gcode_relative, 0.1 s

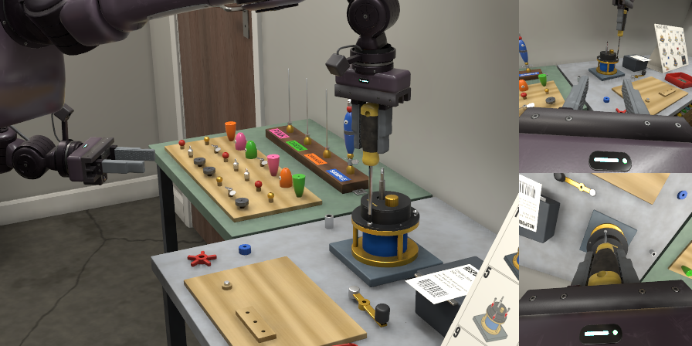R 448 -463 232, -1 0 -100, -5 100 0, 33. L 297 -77 162, 50 -87 0, -87 -50 0, 49. Base. Camera -629 -1207 693, 69 63 -36, 67 -75 -4

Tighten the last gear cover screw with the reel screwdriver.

T1 G91 G1 X-0.4 Y-1.0 Z2.9 A0.1 B-0.1 C2.0 S0.0
T2 G91 G1 X-0.3 Y0.4 Z0.1
